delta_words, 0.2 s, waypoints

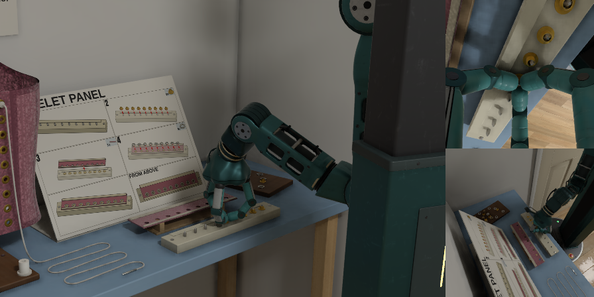R 21 618 1446, 0 100 0, 64 0 -77, 5, tips 0 -11 136, 9 5 137, -9 5 137. Base. Camera 1391, 1 30 95, 100 -3 0

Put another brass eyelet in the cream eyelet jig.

R right 0 open 6t500498500i504502500m497502500 B500500500
